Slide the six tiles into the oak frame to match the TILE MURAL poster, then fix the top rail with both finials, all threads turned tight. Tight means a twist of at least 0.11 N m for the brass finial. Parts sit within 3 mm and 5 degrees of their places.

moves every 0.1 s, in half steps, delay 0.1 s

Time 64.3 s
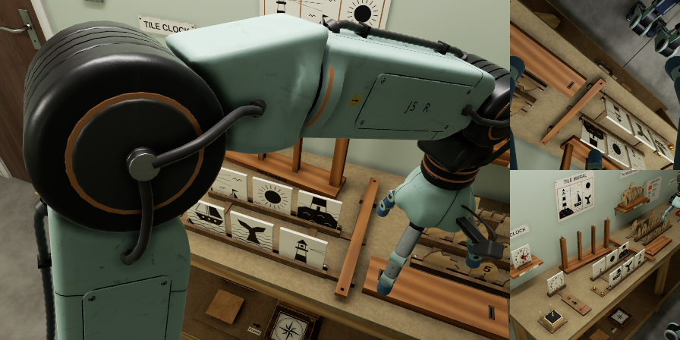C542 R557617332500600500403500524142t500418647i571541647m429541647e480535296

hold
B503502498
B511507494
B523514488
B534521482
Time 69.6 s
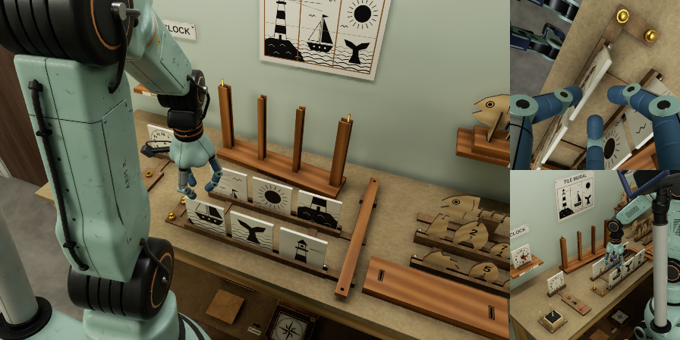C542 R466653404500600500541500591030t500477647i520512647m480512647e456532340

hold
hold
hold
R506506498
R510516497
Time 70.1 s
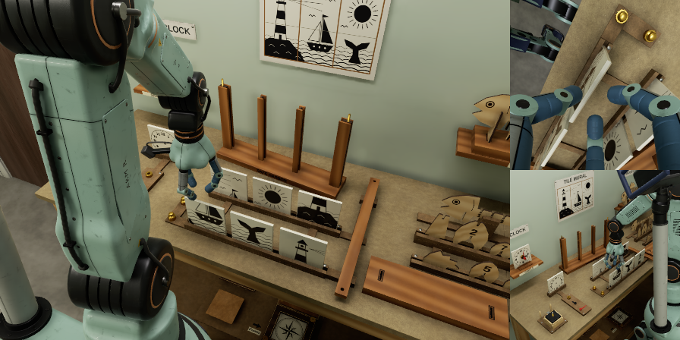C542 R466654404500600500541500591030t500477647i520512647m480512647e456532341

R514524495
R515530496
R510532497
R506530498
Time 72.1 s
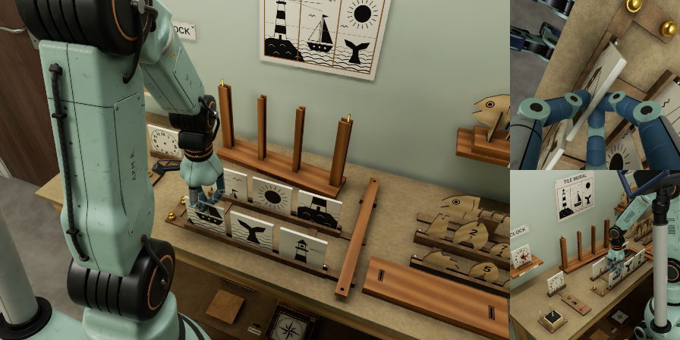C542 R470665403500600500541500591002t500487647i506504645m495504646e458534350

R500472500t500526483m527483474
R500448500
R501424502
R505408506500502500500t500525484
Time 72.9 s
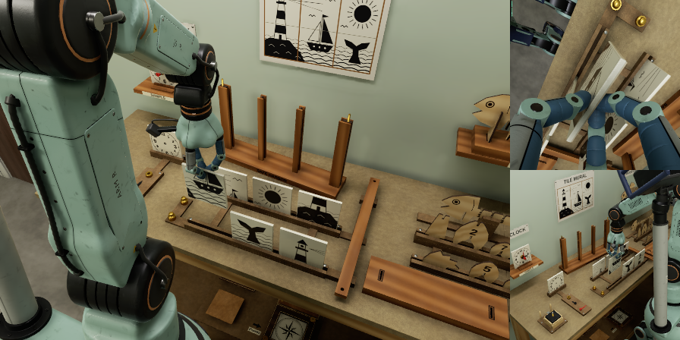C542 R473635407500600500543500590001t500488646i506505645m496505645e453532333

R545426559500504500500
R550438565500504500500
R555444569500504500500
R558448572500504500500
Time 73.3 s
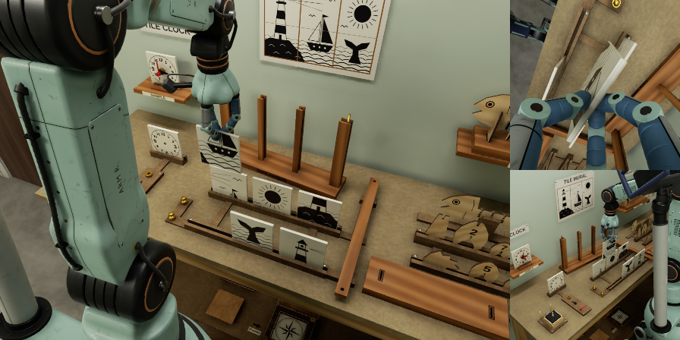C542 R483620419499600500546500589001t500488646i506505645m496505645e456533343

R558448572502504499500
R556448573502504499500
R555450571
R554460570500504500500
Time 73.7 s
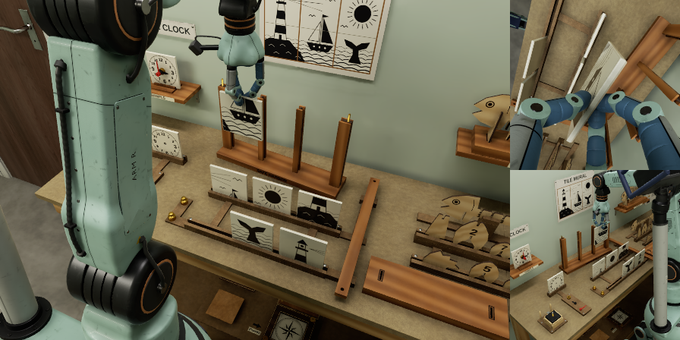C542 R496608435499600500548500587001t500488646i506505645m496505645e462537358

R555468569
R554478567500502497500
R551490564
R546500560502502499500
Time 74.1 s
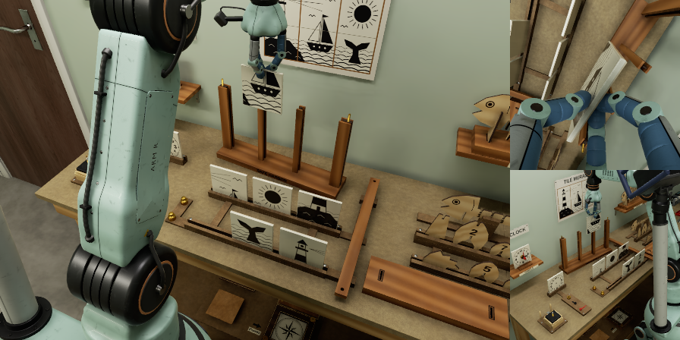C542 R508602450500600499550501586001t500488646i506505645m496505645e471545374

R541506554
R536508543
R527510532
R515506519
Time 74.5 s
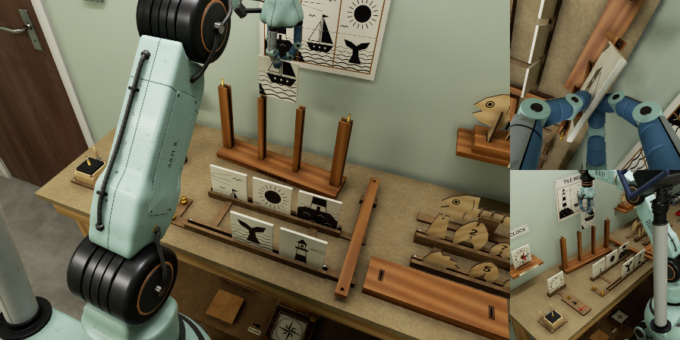C542 R516604460500600500551501586001t500488646i506505645m496505645e478555385

R507504510
R502500503
R501500502
hold
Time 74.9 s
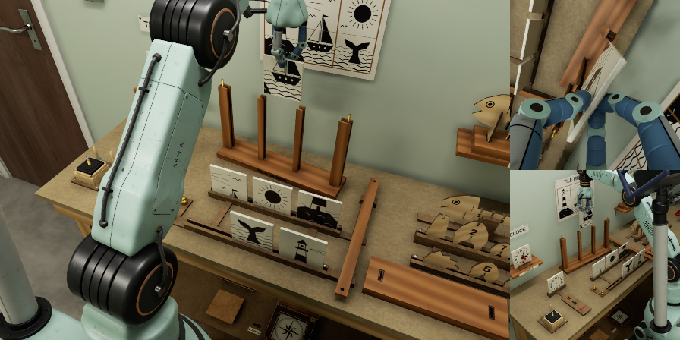C542 R518604462500600500551500586001t500488646i506505645m496505645e478556386

hold
hold
R499504498
R499508498
R499508498498502501500
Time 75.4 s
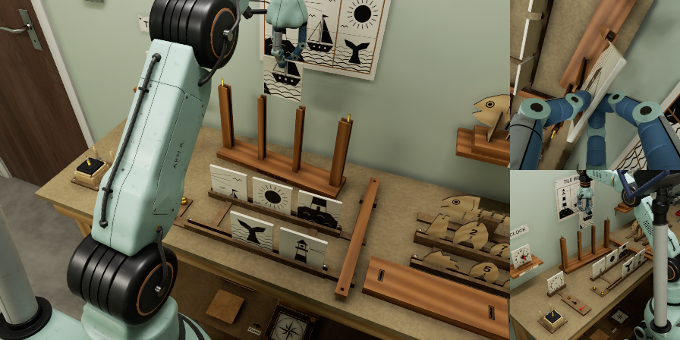C542 R518606462500600500551500586001t500488646i506505645m496505645e478556386

R497508500
R500510500
R500510500
R499510498
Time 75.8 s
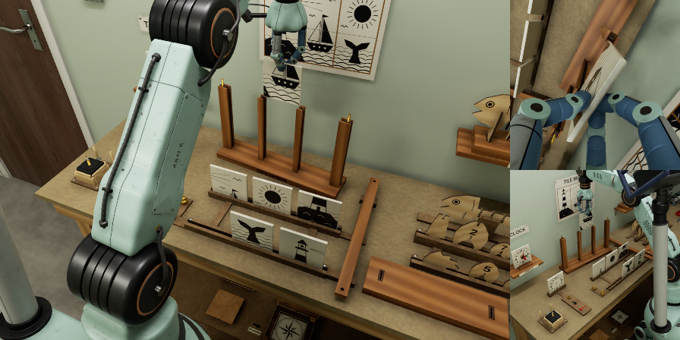C542 R518608462500600499552501586001t500488646i506505645m496505645e478556386

R499510498
R500510500
R500510500
R500508500
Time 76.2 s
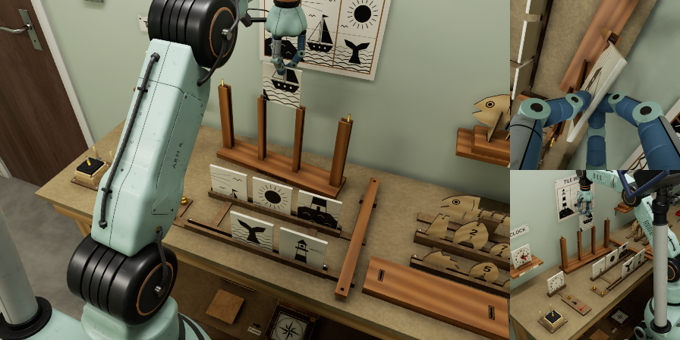C542 R518610462499600499552501586001t500488646i506505645m496505645e478555386

R500504500
hold
hold
hold
R500510500
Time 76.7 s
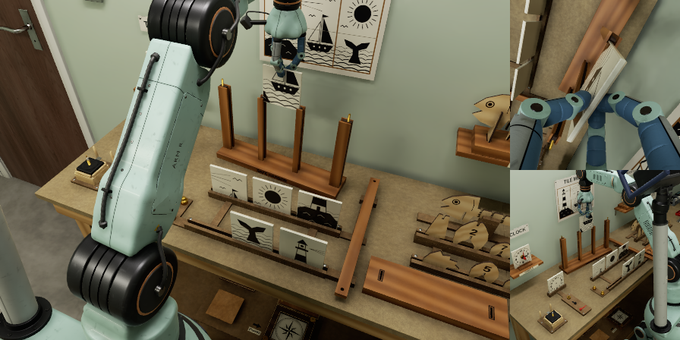C542 R518611462499600499552501586001t500488646i506505645m496505645e478555386

R500524500
R500542500
R500556500
R499564498
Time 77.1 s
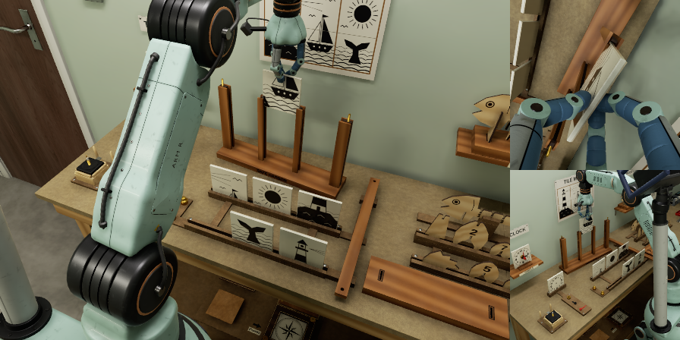C542 R518618462499600499552501586001t500488646i506505645m496505645e478555385

R500566500
R500566500
R500566500
R499566498
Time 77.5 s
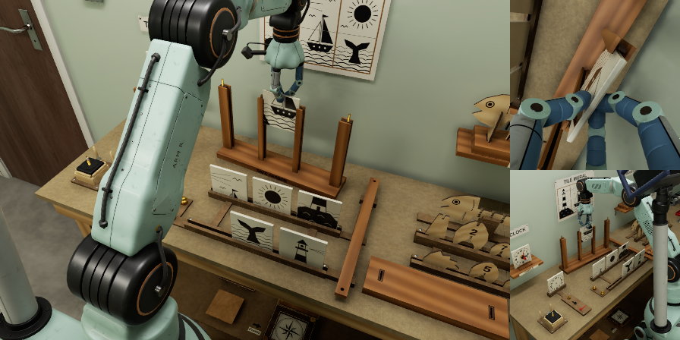C542 R518632462499600499552501586001t500488646i506505645m496505645e478556387

R499566498
R502566499
R502564499
R500564500
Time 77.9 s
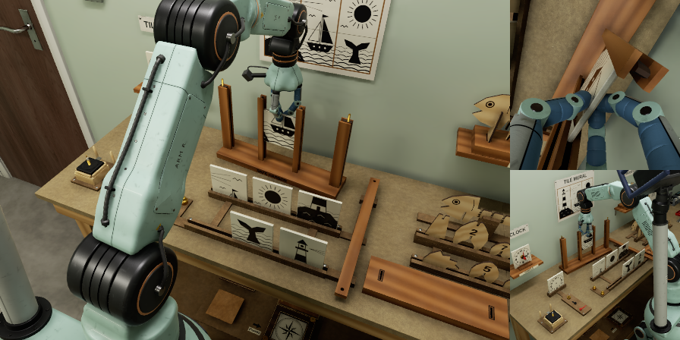C542 R518647462499600499552501586001t500488646i506505645m496505645e480559389

R499558498
R499546498
R500530500
R500520500
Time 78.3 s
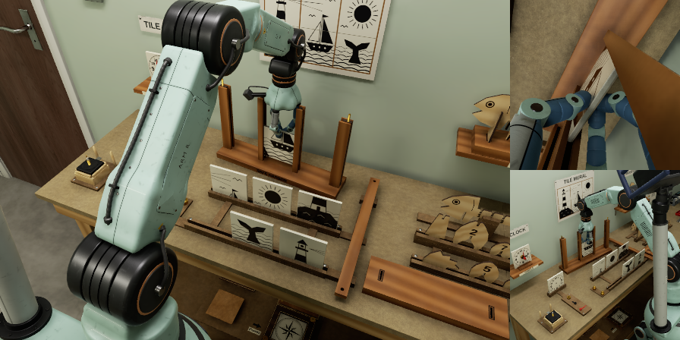C542 R518659462499600499552501586001t500488646i506505645m496505645e481562392

R500514500
R500508500
R500504500
hold
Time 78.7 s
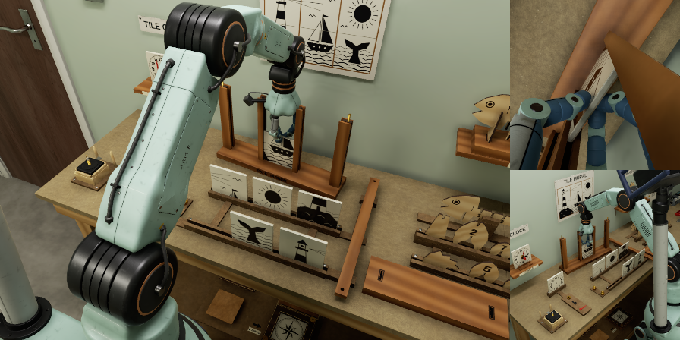C542 R518662462499600499552501586001t500488646i506505645m496505645e481563392

hold
R500502500t500513493i485490489m515490489
Rt500501500i499500500m501500500
Rt500498500i502501500m498501500
Rt500496500i503502500m497502500
Rt500493500i507503500m492504500
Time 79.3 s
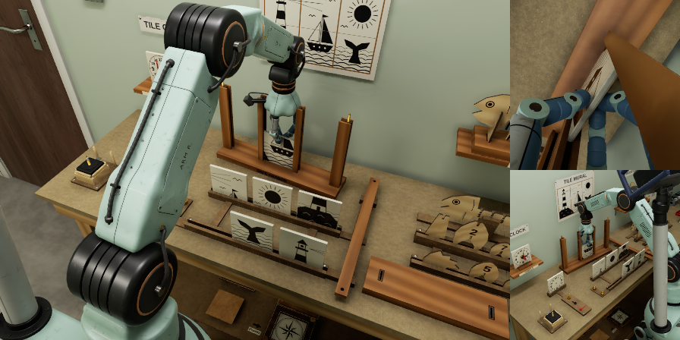C542 R518662462499600499552501586007t500485646i508507645m493507646e481563392

Rt500493500i507503501m490503500
Rt500498500i507502501
hold
R500492500
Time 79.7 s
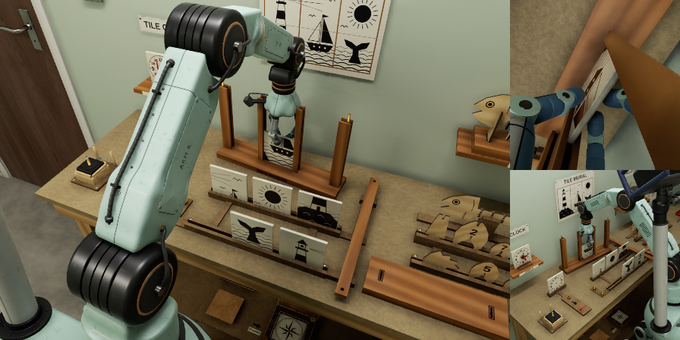C542 R518662462499600499552501586021t500480646i515509646m484509646e481563392

R500480500
R500458500
R500432500
R500412500
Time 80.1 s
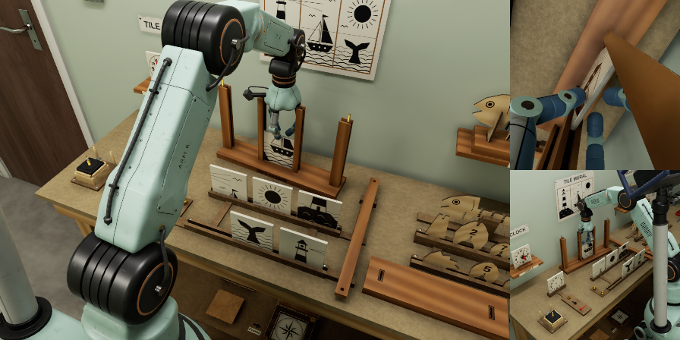C542 R518653462500600499552501586022t500481646i516509646m484510646e480560390

R500402500
R498396497
R491396492498498501500
R470416478500496500500t500499500i501501500m499500500
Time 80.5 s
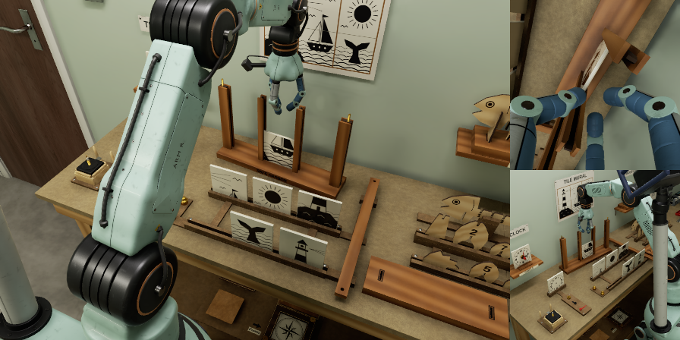C542 R517631461499600499551501586022t500481646i516509646m484510646e478555385

R444450457500494500500
R425488442500494500500t500498500i502501500m498501500
R417518435500494500500
R419534434t500498500i502501500
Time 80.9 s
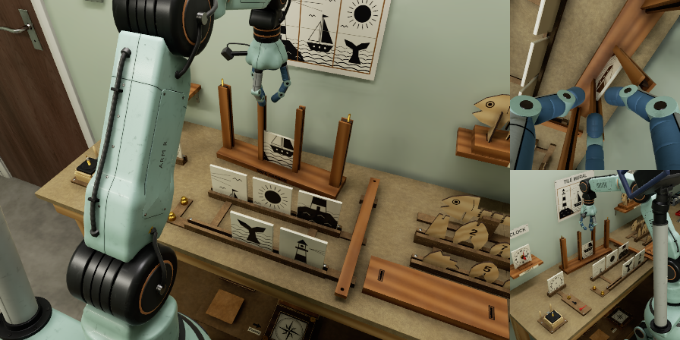C542 R502626450500600500547500588025t500479646i518510646m482510646e468544372

R420538435498496501500
R425544442498494501500m499501500
R433554448t500499500i501501500
R447564457500496500500
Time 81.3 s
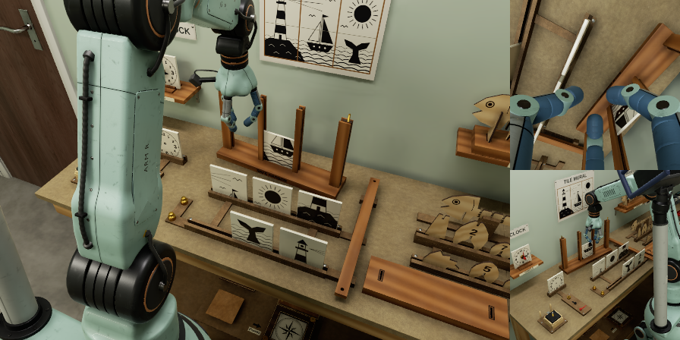C542 R486636437500600500545500590028t500478646i519511646m481511646e462538362

R461574469500494500500
R477570483
R488556491
R498536497501498502500
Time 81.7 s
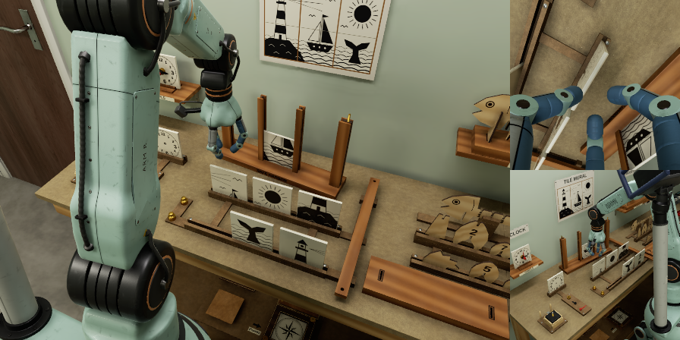C542 R480651433500600500542500591029t500477646i520511646m481511646e462539363

R499522498
R500512500
hold
hold
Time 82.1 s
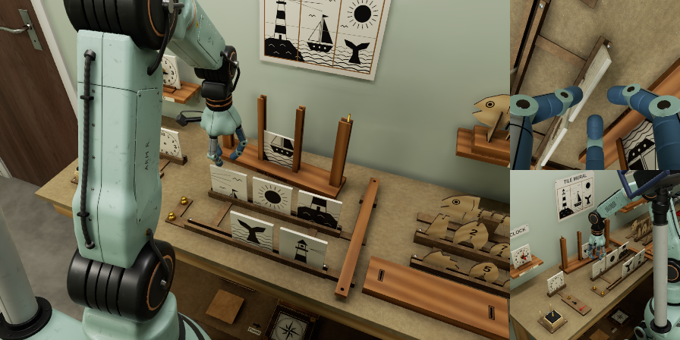C542 R480654433500600500541500591029t500477646i520511646m481511646e462539365

hold
R505506496
R509516496
R512524496
R512530496
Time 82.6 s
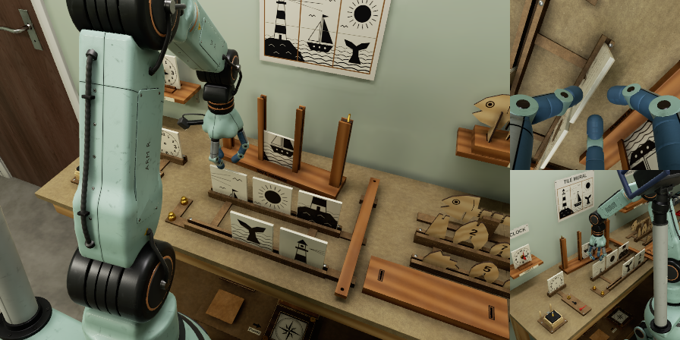C542 R481657432500600500541500591029t500477646i520511646m481511646e463540366

R509532496
R506530498
R502524499
R500518500t500505500i496498500m503498500
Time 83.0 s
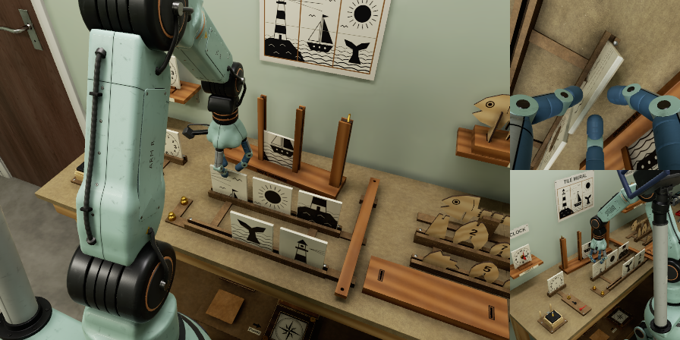C542 R483663431500600500541500591029t500477646i520511646m481511646e464542370

R500510500
R500506500t500505500i496498500
Rt500505500i496497500m503498500
Rt500505500i496497500m503498500
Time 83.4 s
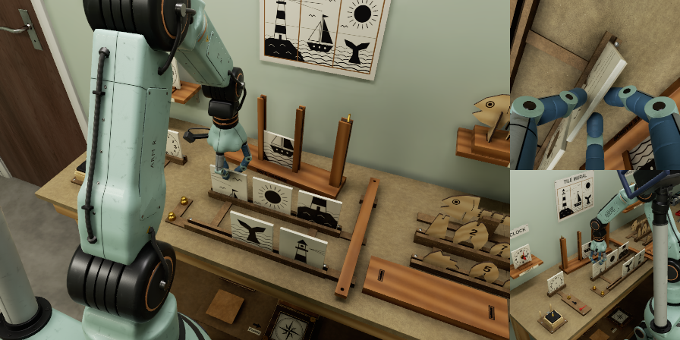C542 R483665431500600500541500591020t500483646i515509646m484509646e465542371

Rt500505500i496497500m503498500
Rt500505500i496498500m504498500
Rt500499500i499500500
Rt500499500m504498501
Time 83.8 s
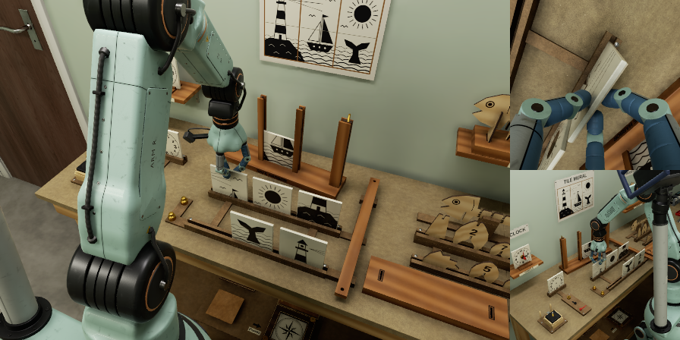C542 R483665431500600500541500591012t500487647i512508647m487508647e465542371

Ri501500499m504497500
Ri501500500m505497500
Rm505496499
Rt500507497i493496497m507495496
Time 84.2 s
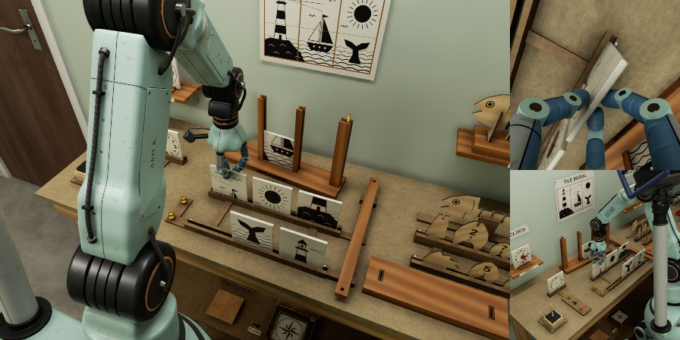C542 R483665431500600500541500591011t500485647i513508647m491506647e465542371

Rt500517491i481489488m518489487
Rt500526484i472483478m526483477
R500496500t500526483i476484479m525482476
R500486500t500526483i477484481
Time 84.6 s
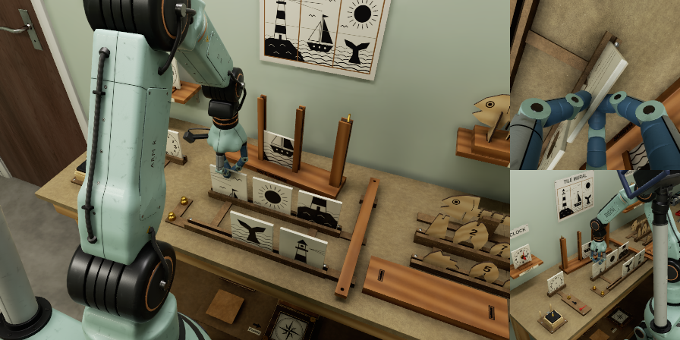C542 R483665431500600500541500591002t500488646i506505643m495505645e465542370

R500474500i476484479m524482478
R500450500
R501424502m524481478
R504408502500502500500t500525484m526483476
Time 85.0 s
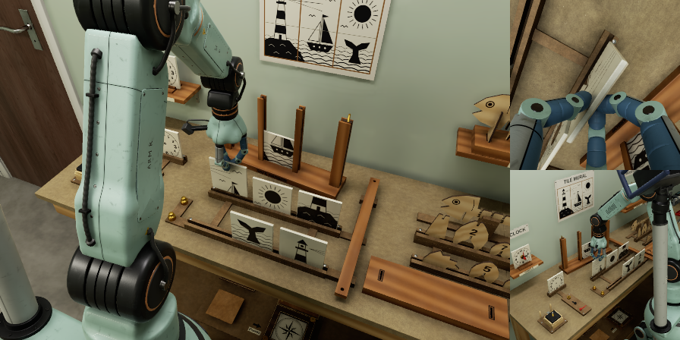C542 R483654431500600501541500591002t500488646i506505643m495505645e463539364

R509400505500504500500
R517400512497504500500
R525402519497506500500
R534406524500506500500
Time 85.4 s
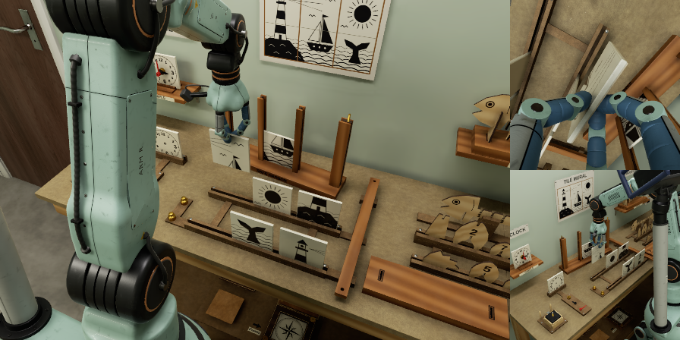C542 R486632434500600500545500590002t500488646i506505643m495505645e461536357

R540410530500506500500
R547414535
R550422539500504500500
R554430544500506500500
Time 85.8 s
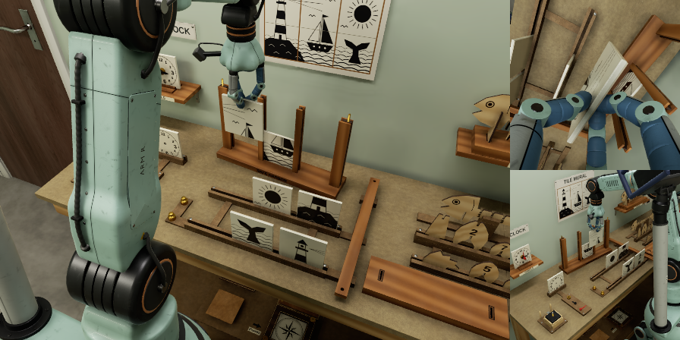C542 R496613441500600500548500588002t500488646i506505643m495505645e463538361

R557440545
R558456549500502500500
R556472553500504500500
R551490554
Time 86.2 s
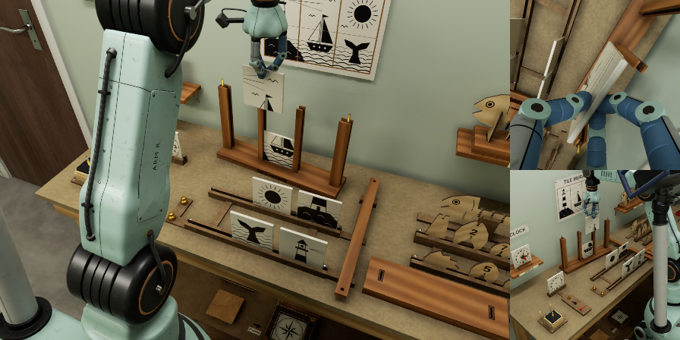C542 R509603451499600500550501586002t500488646i506505643m496505645e471545373

R547500552
R537506542
R526508531
R515506519
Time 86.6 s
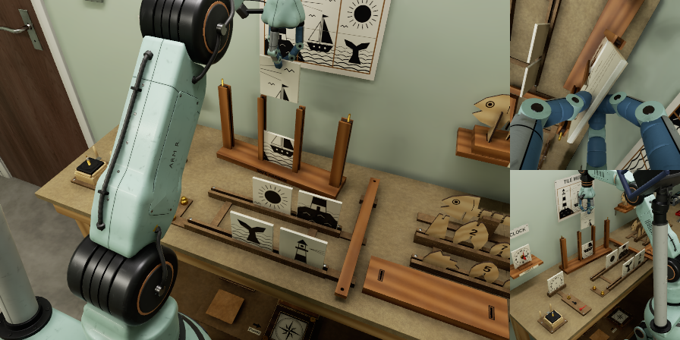C542 R517604460499600499551501586002t500488646i506505643m496505645e477554384

R509504511
R504500505502500499500
hold
hold
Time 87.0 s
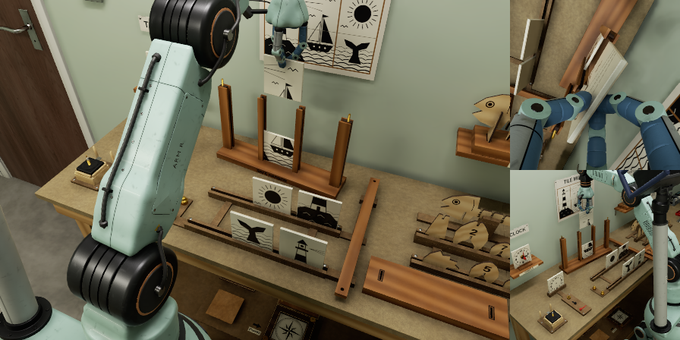C542 R518605462500600500551500586002t500488646i506505643m496505645e478556386

hold
R500500500
R500504500
R497508500498502501500
R497508500
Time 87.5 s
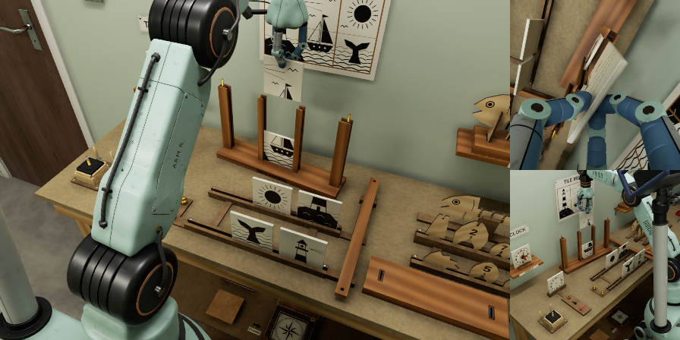C542 R518605462500600500551500586002t500488646i506505643m496505645e478556386

R498510501498502501500
R498510501
R498510501
R500510500
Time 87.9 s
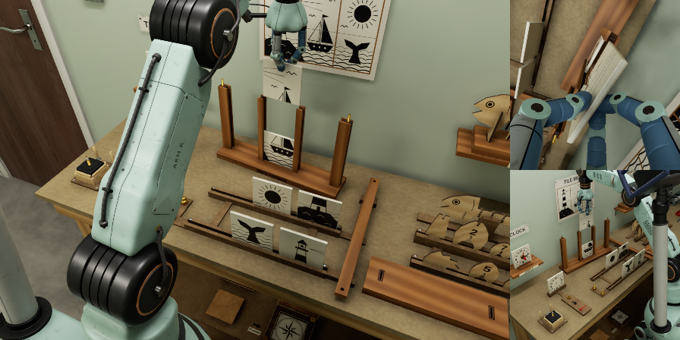C542 R518608462499600499552501585002t500488646i506505643m496505645e478556386

R499510498
R500510500
R500510500
R502508499
